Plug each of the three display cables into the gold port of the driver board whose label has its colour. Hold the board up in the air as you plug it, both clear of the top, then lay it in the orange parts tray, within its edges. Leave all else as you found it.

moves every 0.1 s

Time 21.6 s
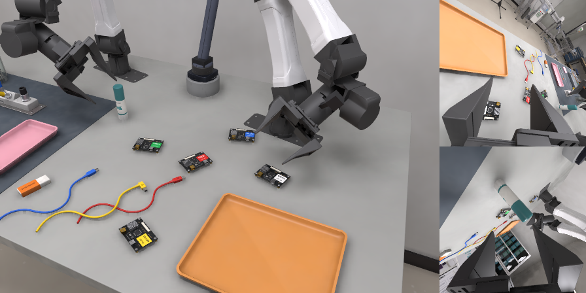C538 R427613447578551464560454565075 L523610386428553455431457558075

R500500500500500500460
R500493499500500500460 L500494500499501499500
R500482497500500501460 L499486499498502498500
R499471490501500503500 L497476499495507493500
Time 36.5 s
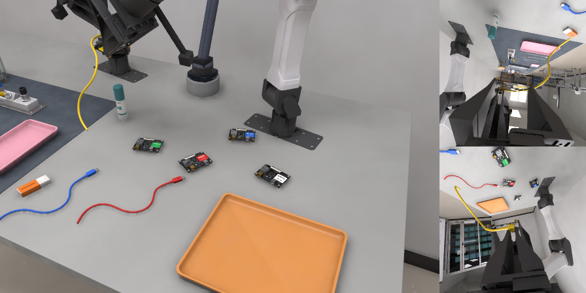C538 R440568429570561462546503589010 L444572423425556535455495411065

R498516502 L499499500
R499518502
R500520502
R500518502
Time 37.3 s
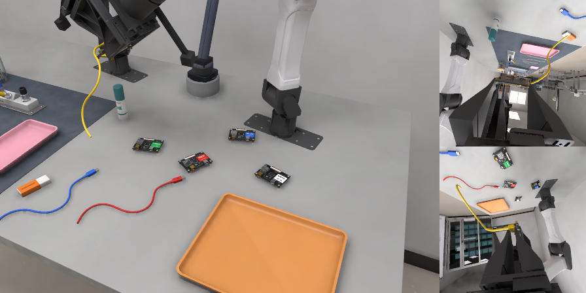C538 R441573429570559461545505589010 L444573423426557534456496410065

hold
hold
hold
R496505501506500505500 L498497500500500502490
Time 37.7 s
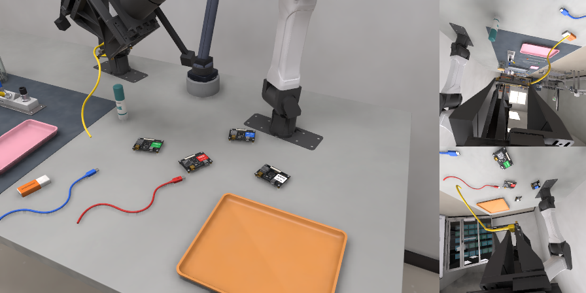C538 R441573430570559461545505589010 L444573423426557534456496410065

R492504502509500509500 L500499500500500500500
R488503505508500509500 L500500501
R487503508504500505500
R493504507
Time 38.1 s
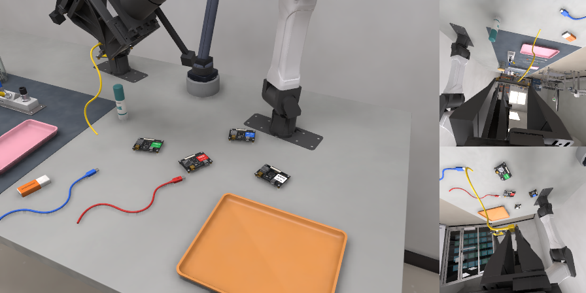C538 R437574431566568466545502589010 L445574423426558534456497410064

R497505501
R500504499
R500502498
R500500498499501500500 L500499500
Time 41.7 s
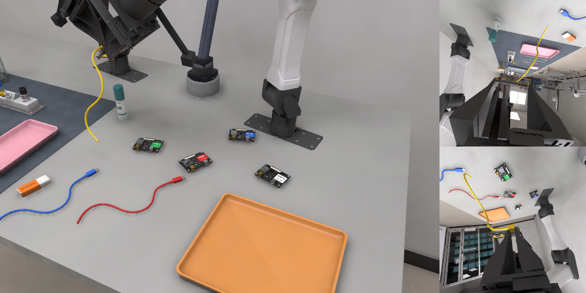C538 R440575430566568467544500590010 L445574423426558534456496410064

R524484491492493492500 L486491505501504507500
R524483490491493492500 L486492506501505507500
R524483490 L486492506
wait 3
R531479487490490488500 L483489508501506508500
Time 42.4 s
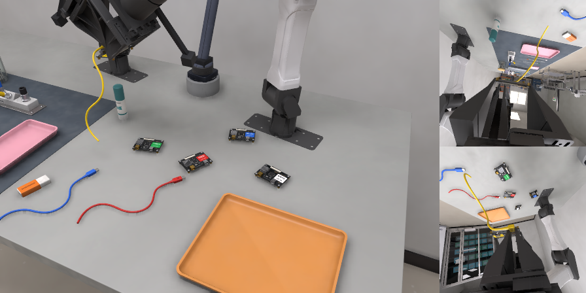C538 R440575430566568467545501589010 L444574423426557535455497411064

R539474485489487485500 L479487510502507510500
R546466484482485484500 L476484513502508512500
R553457483475483483500 L473481516502510515500
R556454482474480479500 L470479518502511516500
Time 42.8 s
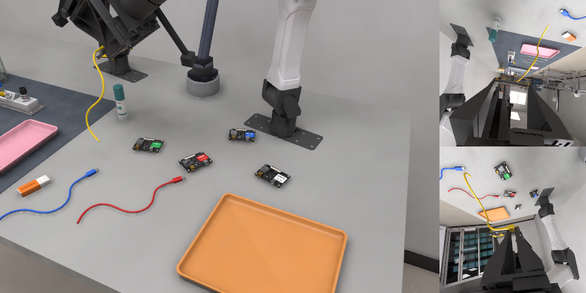C538 R441575429566566466544502590010 L444573423426557535455496411064

R559453481476477477500 L467478520502512517500
R560453482477478479500 L468478520502512517500
R562452482477479480500
R561451484478481478500
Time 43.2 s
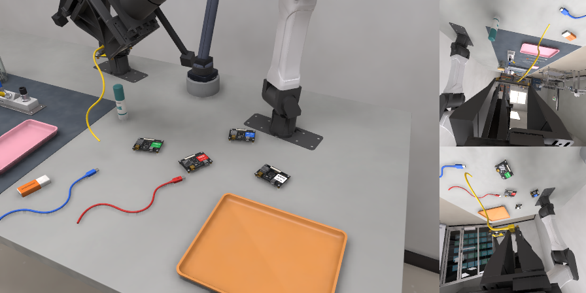C538 R441574429566567465544503590010 L444573423425557535456496411064

R556453486480482477500 L470480519502512516500
R539465490484486483500 L478486514502509512500
R523478493488489491500 L486491508501505507500
R520480493489490492500 L487493507501505506500
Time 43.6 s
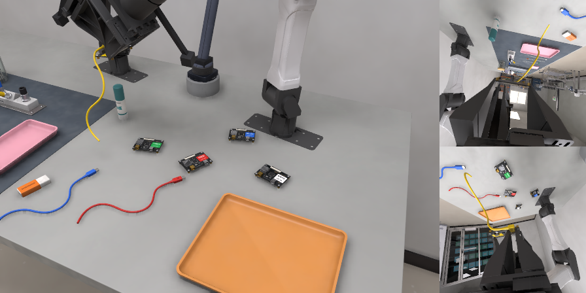C538 R441575429565568466544502590010 L444573423426557535456496410064

R521480493 L487493507
hold
R522480493
R519483494492494492500 L489494506501504506500
R505497500500499499500 L499500502500501500500
R490510506507505505500 L509505497500498495500
R487513507508506507500 L511507496500497494500
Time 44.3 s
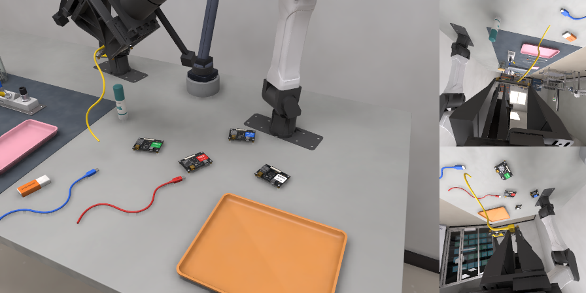C538 R440575430564569466545501589010 L445574423426558534456497410064

R488511506507505506500
R496505502503502503500 L504502499499499498500
R502501499500500500500 L499500501500500500500
R502500498500500500500 L499499500500500501500
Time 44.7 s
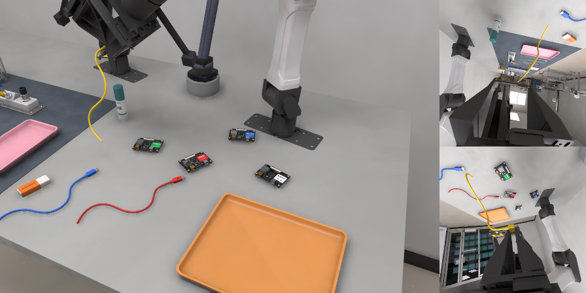C538 R441575430564569467545501589010 L445574423426558535456498410064

L499499499
hold
R500500498
hold
R500500498499500500500
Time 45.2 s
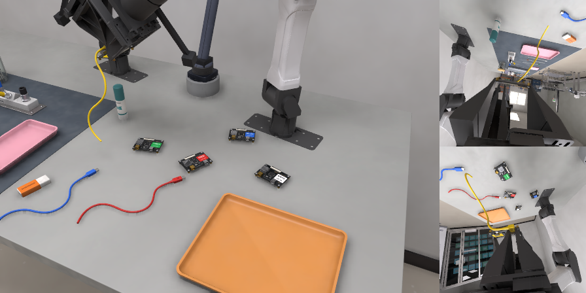C538 R441576430564569467545501589010 L445574423426558535456498410064

hold
hold
hold
hold
R500500498499500500516
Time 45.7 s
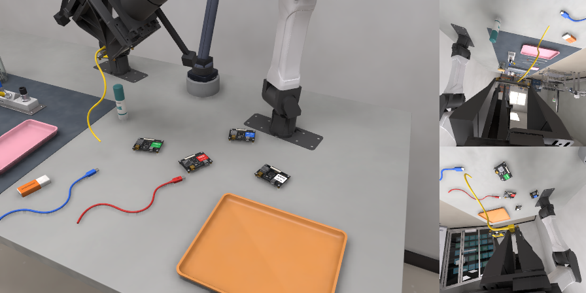C538 R441576430564569467545501589010 L445574423426558535456498410064

hold
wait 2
R500499499500500500500
R498497500
R496492502501499500500
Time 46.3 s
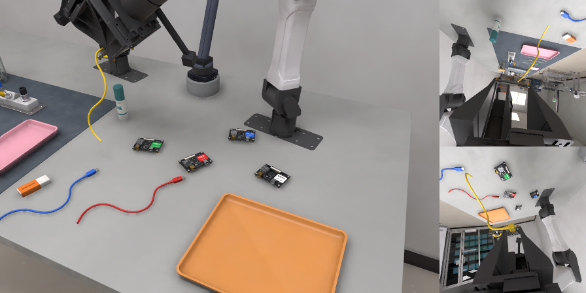C538 R440575430564569467546501589026 L445574423426558535456498410064

R492485503
R483479500498501500500 L500500492500497500500
R471474496492503502500 L501502478500491499500
R466475495490505503500 L504504459500483498500
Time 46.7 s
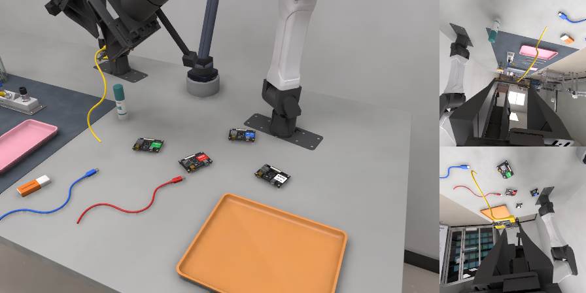C538 R435569430563569464546504588026 L446574420426559532459498409064

R470480497491508503500 L510505440500476497500
R480487501495510503500 L516506428500471496500
R489492504497510503500 L523507424500468496500
R494498505498510502500 L528507424500467496500
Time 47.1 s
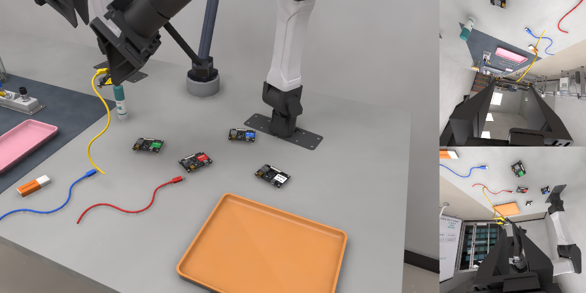C538 R428564429556568453555512583026 L451577398423563508490500401064

R496503505500511501500 L534508425501467497500
R499506505501511501500 L539510428501467497500
R502508505501511500500 L544511432501467497500
R503509506501512500500 L549512435501467497500
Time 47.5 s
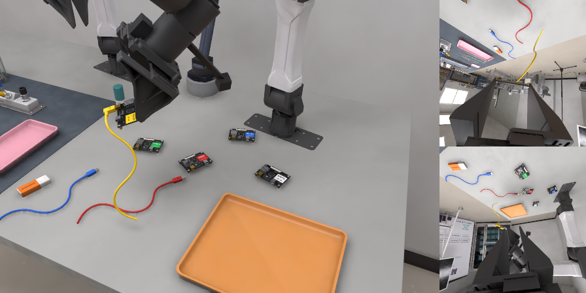C538 R427566431549569447565512575026 L464581374428566479529500404064

R504510507501512499500 L553514438501467498500
R504510507501513499500 L555517442501467498500
R504511507500513498500 L558521447501467498500
R504511507500514498500 L558527452501467498500
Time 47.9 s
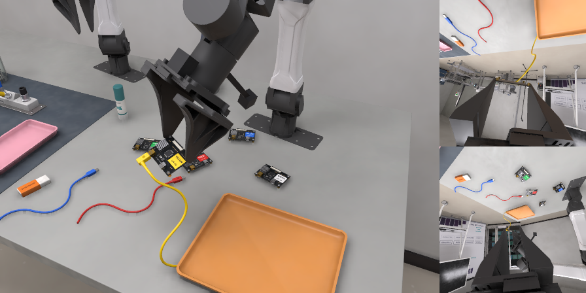C538 R428570433542569441575510565026 L483586353444569454563500422064

R504512507500514497500 L558533457501468499500
R503512507499515497500 L553543465501470499500
R503512508498515496500 L544554474501472500500
R502510507497514496500 L530560486500478500500
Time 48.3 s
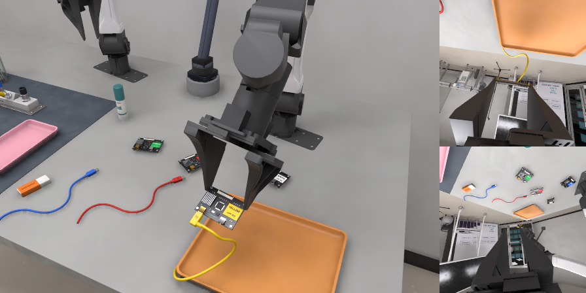C538 R429574436533568434586507551026 L501600341465570438586500450064

R501507505497511496500 L515558498500485500500
R499504503498508497500 L503550506500491500500
R499503503499506498500 L498540510
R500502502499504499500 L496530510499498501500
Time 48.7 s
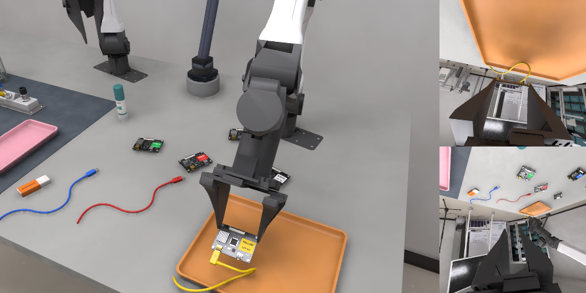C538 R429576437528565429591505541026 L504618341473570434593500462064

L497521508
R499500501499502500500 L498514506
hold
hold
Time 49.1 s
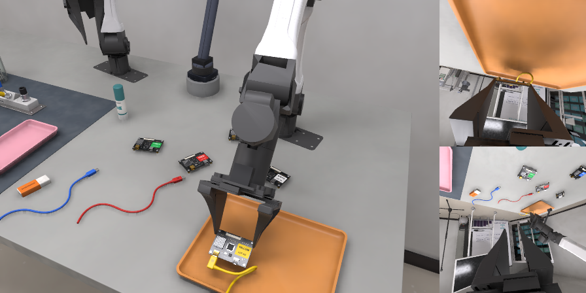C538 R429576437526565428592505538026 L504623343473570433593500462064

hold
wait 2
L500508502501500497509
L501514503502500496500
L501517502502501496500
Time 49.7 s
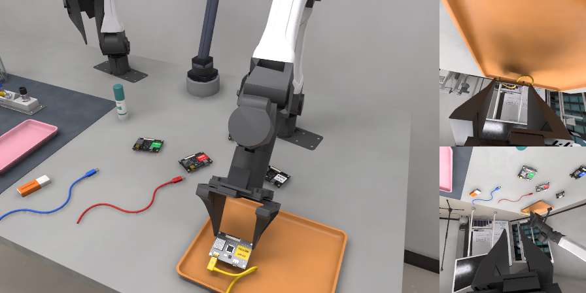C538 R429576437526565428592505538026 L504626344475571434593498462065

L502517501
L502517502
L502517503
L503518504
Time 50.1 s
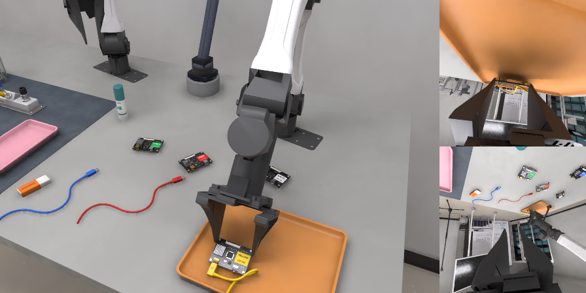C538 R429576437526565428592505538026 L504629344475571434592497462065

L502518506
L502517506
hold
L503508505503499499500
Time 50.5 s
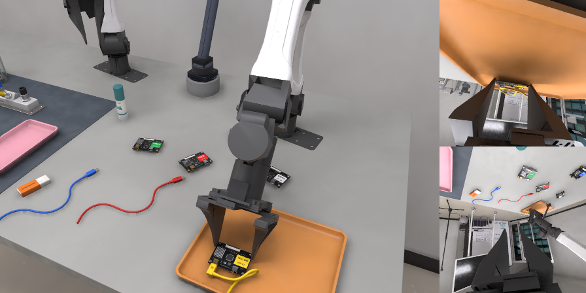C538 R429576437526565428592505538026 L504632343474569433592497462065

L502502504502499499500
L502502505
L503502504
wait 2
R501500500499500500538 L502500502501500499511
L500497500500500500500
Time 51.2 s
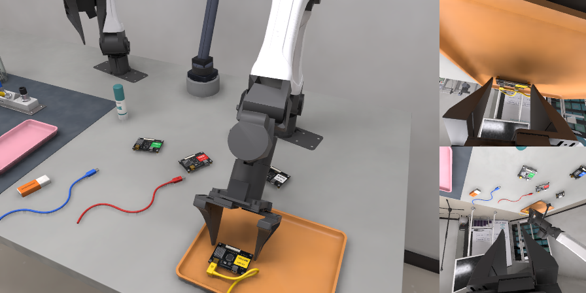C538 R429576437527564428592505539045 L504631344474569433592497462075

L500493500
L501489499
R500499500 L499481499499500500500
R503500498500499500500 L499473498
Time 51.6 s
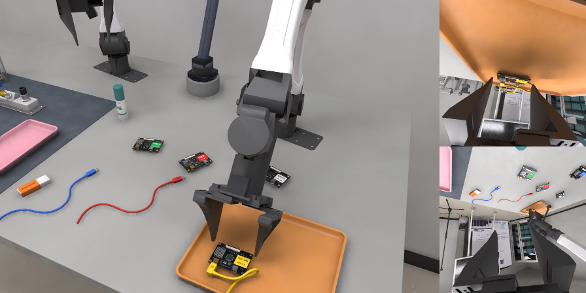C538 R429576437527564428592505539064 L504628344474570433592497462075

R520505488501491501500 L503464497499498501500
R540512477502483502500 L506458497499497501500
R560518471503475502500 L512457497498495501500
R572523473503471502500 L518461498498494501500
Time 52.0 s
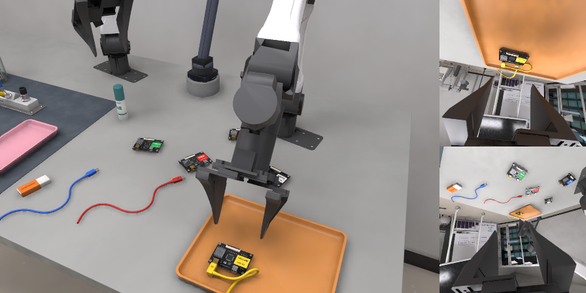C538 R440580432537566435585505553064 L505616343476569432593498464075

R578526479503470502500 L523468499497493501500
R580528484502469502500 L527474500497491501500
R581530491502470502500 L529481501497490501500
R580533498502471502500 L529485502497490502500
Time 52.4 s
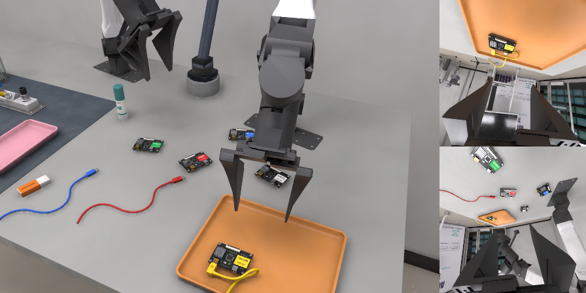C538 R470590425557569456557505582064 L515607343482566427597498475075

R580537505503472502500 L530488502497490502500
R578540509503473501500 L531489503497490501500
R574545513502475501500 L531490504497490501500
R569548516502477501500 L530489505497490501500
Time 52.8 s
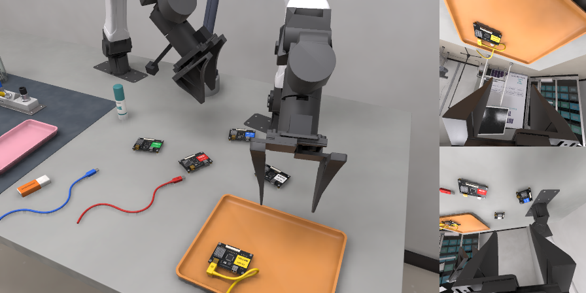C538 R496604428566571477530504595064 L525602343490563423599499486075

R558551517502481501500 L528489506497490501500
R546550516502485501500 L525489505497491501500
R533544512501490500500 L520489505497493501500
R523536508 L516489504498494500500
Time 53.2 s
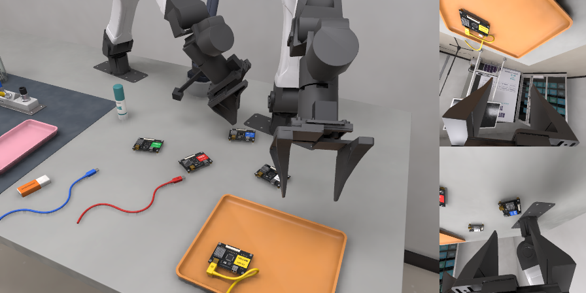C538 R511620433568572489514502599064 L533598345496560420600499495075

R500500500500500500500 L500500500500500500500
hold
hold
hold
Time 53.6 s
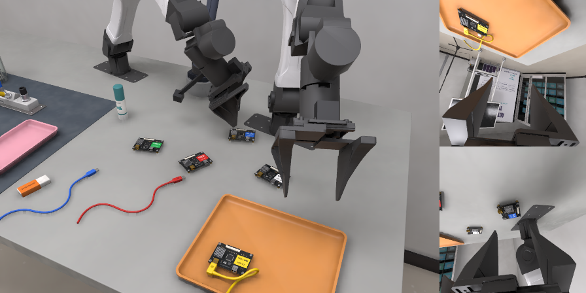C538 R510620433568573490514501599064 L533599345496560420600499494075

hold
hold
R500495499
R500498500500500500500
R499500499
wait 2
R497502499499500499496
R495505499498500498500
R493512500498499497500
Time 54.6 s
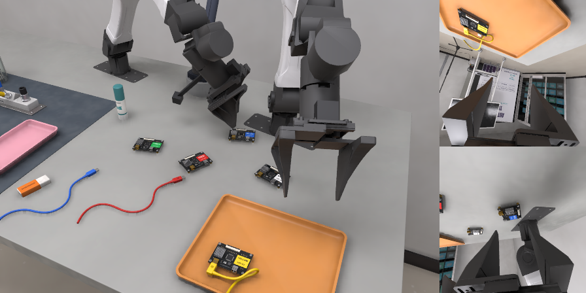C538 R509622433568572489514502599060 L533599345496560420600499494075

R493516500498499497500
R494522500
R496525501
R497521501500500499500
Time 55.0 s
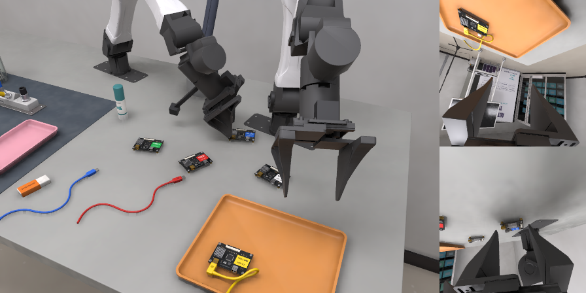C538 R507629433570571488514503599060 L533599345496560420600499494075

R499516500
R499512500
R499511500
R498510501
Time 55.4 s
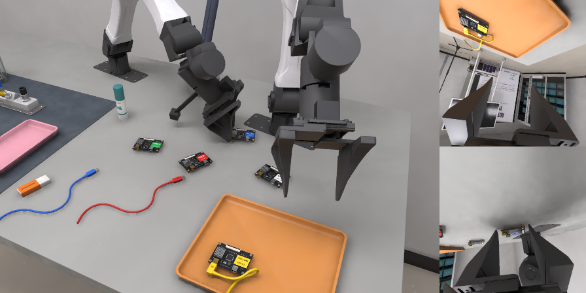C538 R507632433570570488514503599060 L533599345496560420600499494075

hold
hold
R498508501
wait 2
R498507502501500501460
R498508502501500501460
R497508500501500501460
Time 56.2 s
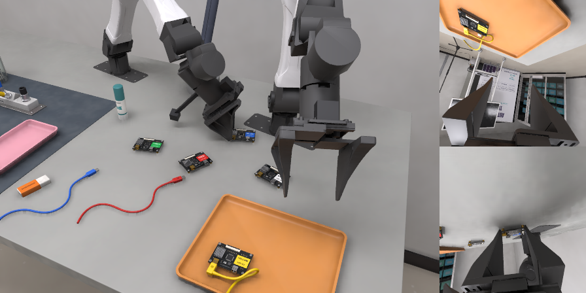C538 R507632433570570488514503599045 L533599345496560420600499494075

R497508500501500501490
R498507501501500501490
R498507501501500501490
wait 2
R498501501
R498490499500500500500
R495474498500502500500 L497495506500500501500
R491455497499505500500 L492486517500499502500
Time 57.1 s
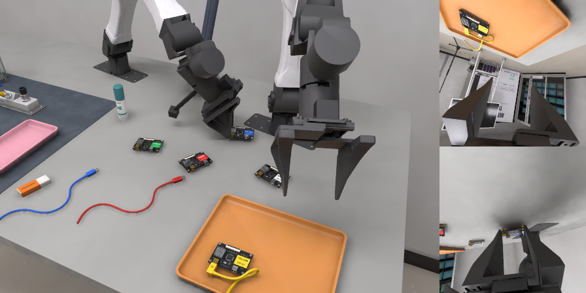C538 R506629433569571488515502599045 L532598346496560420600500494075

R478444497499512499500 L488478532500497504500
R459446499499520499500 L486473546501496505500
R443463502499527499500 L487474554501495505500
R433489507500531499500 L490478559502495505500
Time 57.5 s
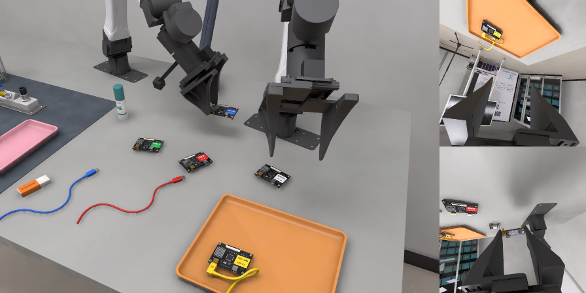C538 R492613433565570471538503592045 L527589361496561421600505499075

R439515509501528499500 L494483557502495505500
R453534510501522499500 L498489551502496504500
R470541508501514499500 L500494540502497503500
R483540506501508499500 L500499529
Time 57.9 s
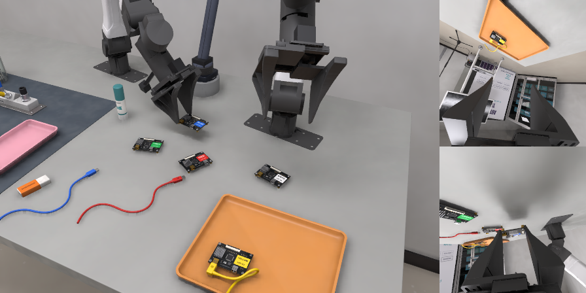C538 R476625437556571458560500580045 L526584377496561421599510503075

R492530503 L501501518501499501500
R497521500 L501502510
R499517499500501500500
R499514500 L500500502500499500500
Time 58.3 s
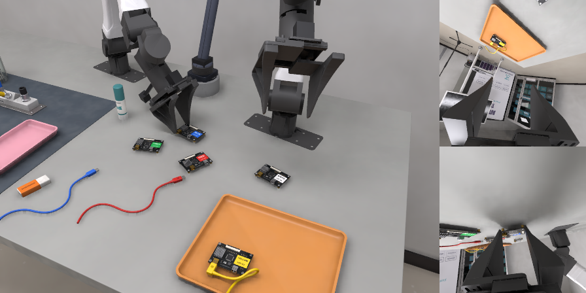C538 R475632437556570457561500579045 L526584380496562421599511504075

R498512500 L500501501
R498508500
R498508501
hold
hold
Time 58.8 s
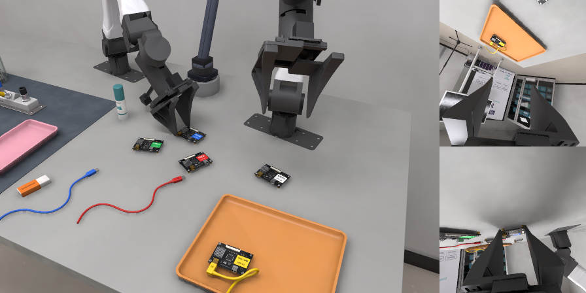C538 R476633436557570456561501579045 L526584380496562421599511504075

R500500500500500500500
hold
hold
hold
R499501500500500500515
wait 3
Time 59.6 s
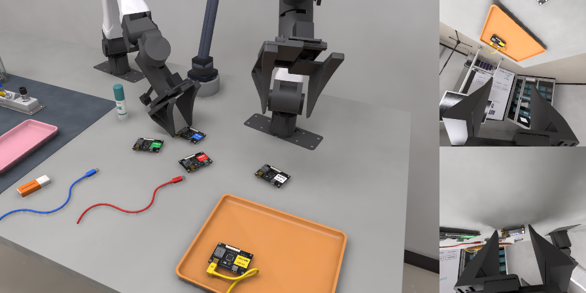C538 R476633436557569456561501579060 L526584380496562421599511504075

hold
R499498500501500500500
R499494499500501500500
R499487499
R499478498 L499502501501500500500
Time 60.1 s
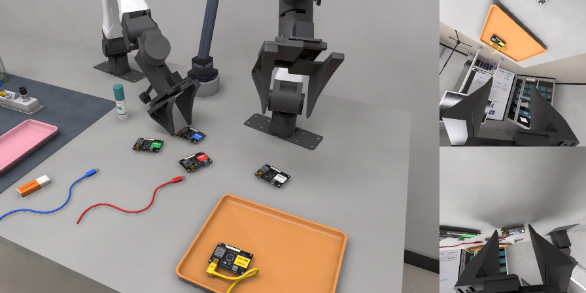C538 R475631436556570456561501579060 L526584380496562421599511504075

R500473496499501499500 L485509503503504501500
R498472493500503498500 L466519505505509501500
R491473484504510498500 L450528513507515500500
R482473475508519499500 L442532521508519499500
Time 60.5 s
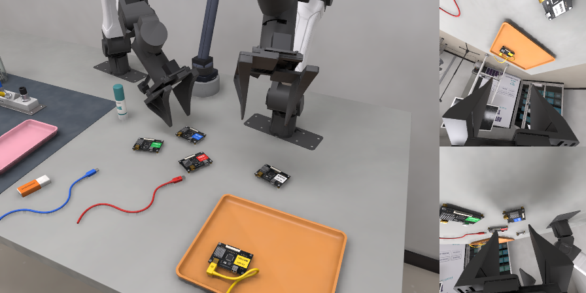C538 R474623433554570454566498575060 L514591383487566426599512493075

R474475465511529500500 L444532532509519497500
R468481460513537502500 L448531540509518496500
R464490461514542503500 L454528545508515495500
R461495464513544503500 L460526548507514495500
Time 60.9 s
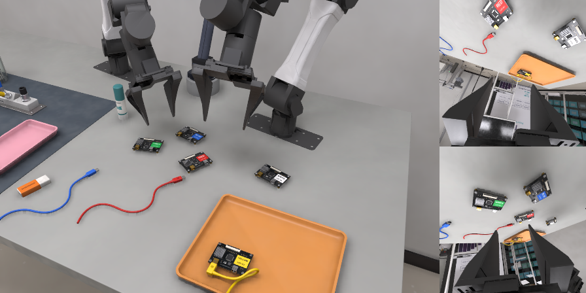C538 R463616420531578446591491540060 L496600396475574437596511474075

R460498466510544503500 L465524550505512495500
R460499467507543503500 L469524552503512496500
R460501468505541504500 L474523554501512496500
R460502470503539503500 L479523555499512496500
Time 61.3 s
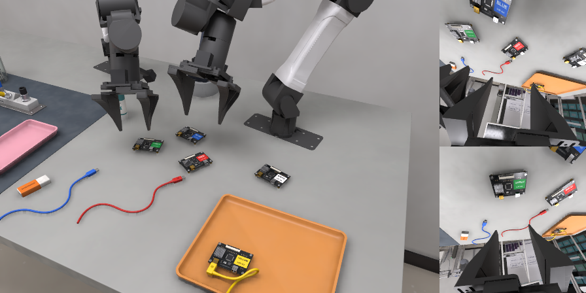C538 R450616409500584445599493490060 L484608414469577445592509461075

R459504471501538503500 L483523556498512498500
R458506472499537503500 L486524556496512500500
R459510475498534503500 L491525553495512501500
R461514478497530503500 L495527547495512502500
